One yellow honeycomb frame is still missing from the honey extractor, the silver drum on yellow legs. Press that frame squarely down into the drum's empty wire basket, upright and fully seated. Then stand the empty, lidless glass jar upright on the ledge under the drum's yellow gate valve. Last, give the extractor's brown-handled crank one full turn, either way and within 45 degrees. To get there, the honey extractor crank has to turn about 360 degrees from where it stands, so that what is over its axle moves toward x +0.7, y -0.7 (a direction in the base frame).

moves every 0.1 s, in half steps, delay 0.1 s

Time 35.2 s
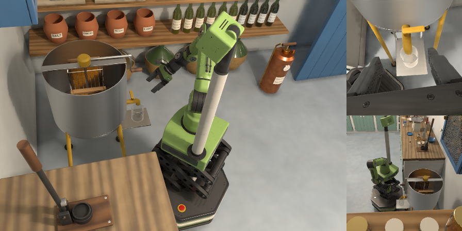C550 R500818564434572478469500595079e564721557

R489398496502508494500
R479402493501506496497
R461422489
R444444483500500500497
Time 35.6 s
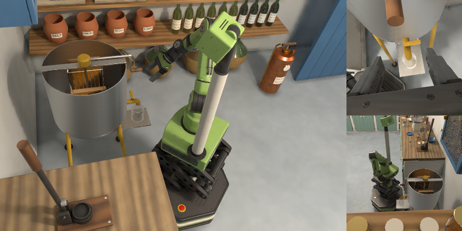C550 R495798562435574483474500597073e561706543

R432474481
R432494481500500500497
R446504484
R462502487502500501497
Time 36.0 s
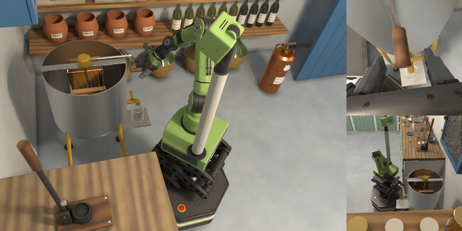C550 R480796558436575483474500597064e554706542

R481500494
R497498497500500500497
hold
R502498501499500502497
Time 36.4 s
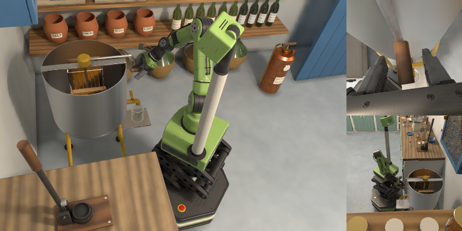C550 R479796558436575483474500597061e552706542

hold
R502498501500500500497
hold
R501496498500500500497
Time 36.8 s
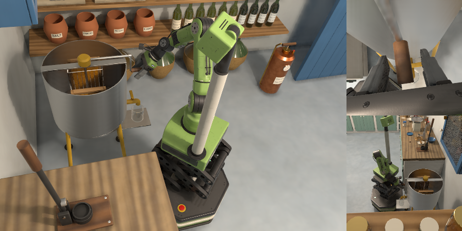C550 R479796558436574483474500597055e552706542

hold
R503498499502500501497
R503498499
R503498499500500500497
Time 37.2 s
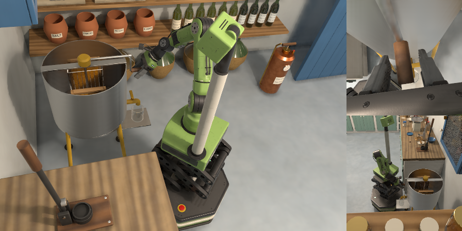C550 R479796558435574483474499597046e552706542

hold
R501498498500500500497
hold
R503498499500500500497
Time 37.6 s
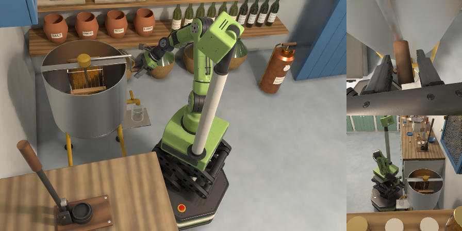C550 R478796558436574483474500597043e552706542

R502498501
R502498501500500500497
hold
R503496499500500500497
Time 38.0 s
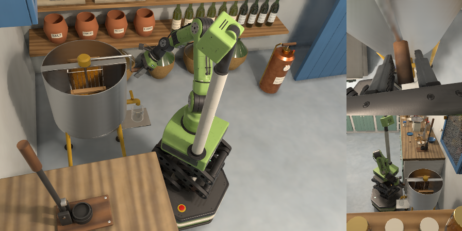C550 R479796558436575483474500597034e552706542

hold
R501498498500500500497
hold
R503498499500500500497
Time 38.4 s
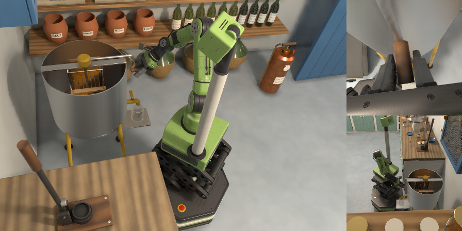C550 R478796558436575483474500597028e552706542

hold
R503496499500500500497
hold
R501498498500500500497
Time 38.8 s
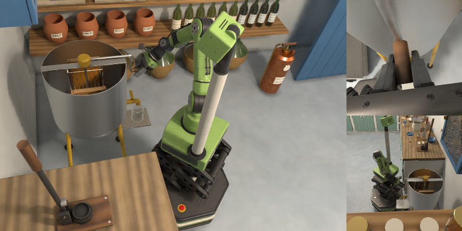C550 R479796558436575483474500597026e552706542

hold
hold
hold
R501498496
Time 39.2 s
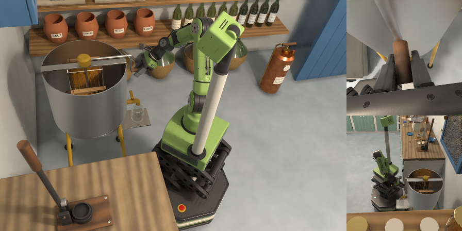C550 R479796558436575483474500597026e552706542

R502498494
R504496489
R506496481
R509494473
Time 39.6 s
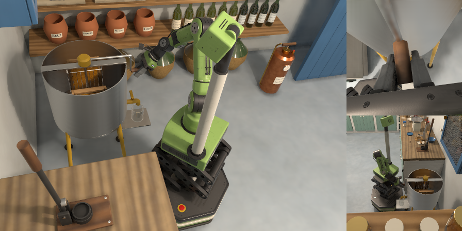C550 R479796557436575483474500597026e552706542

R510492465
R512488460
R513484456
R514480454
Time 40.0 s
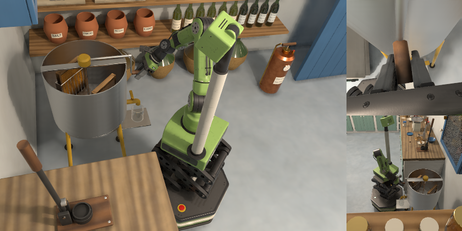C550 R481795551436575482474501597026e553703538

R514476454502500501500
R512470453
R512462451
R512452453
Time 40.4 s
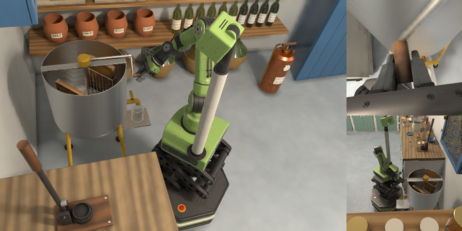C550 R483790543436575483474500597026e554698529

R511444455
R509436461
R508430469
R505428480
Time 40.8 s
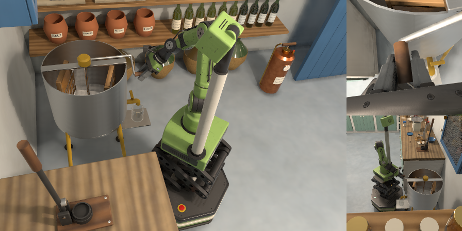C550 R485776535436575482474501596026e555692513

R501428490
R497430503
R495432513501500503500
R492434525
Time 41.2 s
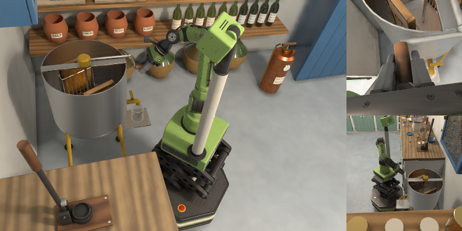C550 R485761535436575482474501596026e556690504

R490436535
R486442548
R483452557
R481462569
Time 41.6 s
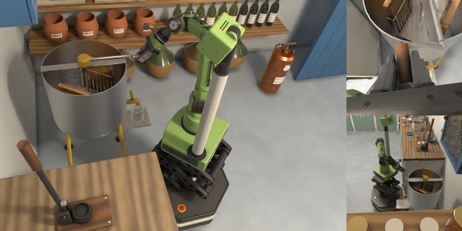C550 R483749542436575481473501596026e556691509

R478474577
R475488586
R473500592
R474514595
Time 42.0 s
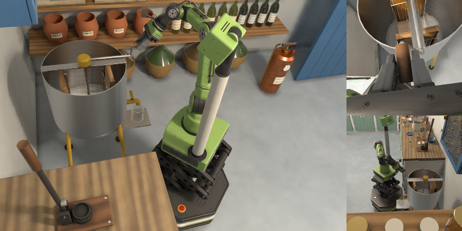C550 R480744553436575481473501596027e556695522

R473522592
R479530580
R482534566
R487536551
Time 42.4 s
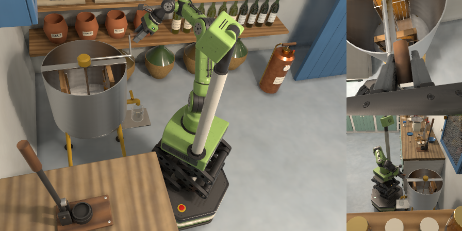C550 R475751573436574482474501597026e553702537

R490538541
R492546531
R493552527
R494560523
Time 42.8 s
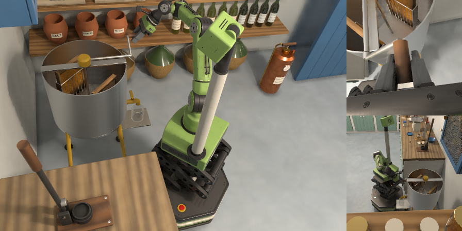C550 R473759579435574482474500596026e550708545

R495570520
R499576508
R503578499
R505572485
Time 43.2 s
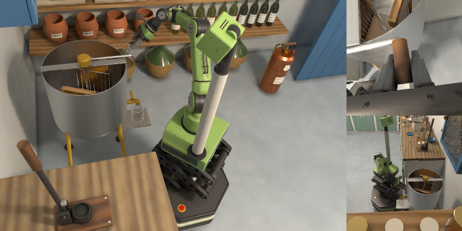C550 R472776582435574483474500597026e548711548

R509566473
R512556464
R513548456
R515538450
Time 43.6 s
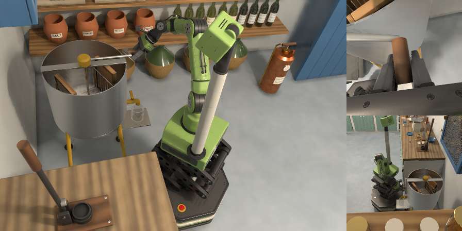C550 R473788577435574483475501597026e546711547

R516528446
R516520446
R516512448
R514504454
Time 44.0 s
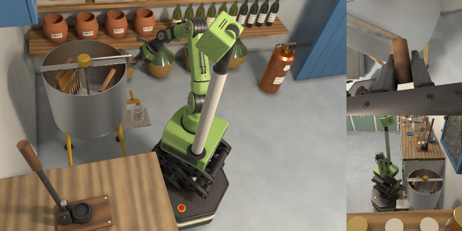C550 R476795568436575483474501597026e546709544

R511500461
R508496469
R508496477
R506496483
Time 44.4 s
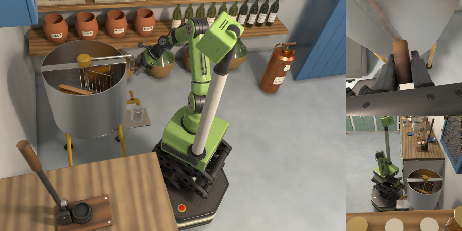C550 R478796560435574482474500596026e546706541

R505496487
R503496491
hold
hold
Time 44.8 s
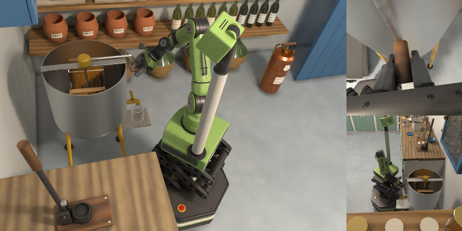C550 R479796558435574482474500597026e546705540

hold
R501496496502500501534
hold
hold
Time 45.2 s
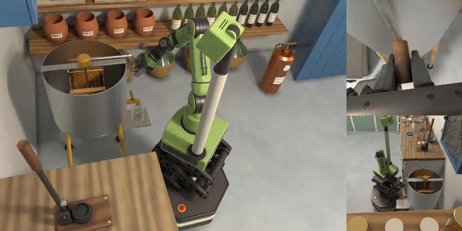C550 R479796558435574483474500597028e546705540

hold
hold
R502500501
hold
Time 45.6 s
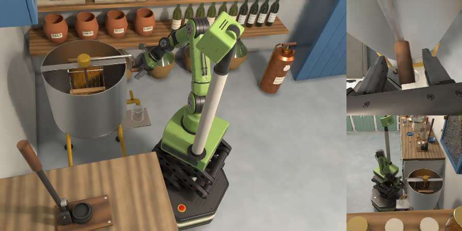C550 R478796558435574483474499596060e546705540

hold
R523486506
R558468516
R585454523
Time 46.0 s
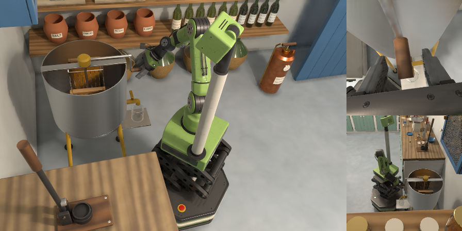C550 R486791560435574483474499597060e550703538

R593450523
R574462519
R537480508
hold
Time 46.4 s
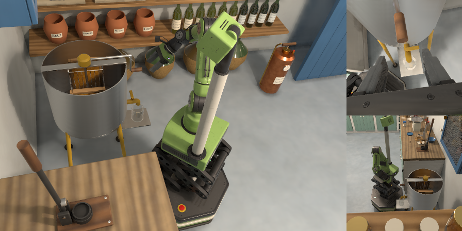C550 R499785563435574483474499597060e557700534

hold
hold
hold
hold
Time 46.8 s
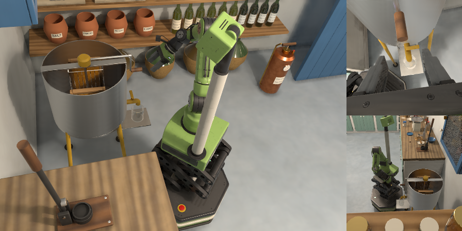C550 R498785563435574483474499597060e557700534

hold
hold
hold
hold
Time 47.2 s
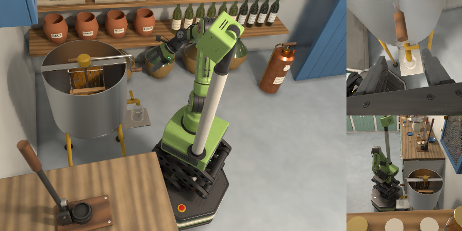C550 R498785563435574483474500597060e557700534

hold
hold
hold
hold
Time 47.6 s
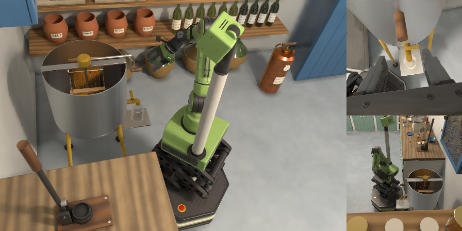C550 R498785563435574483474500597060e557700534

hold
hold
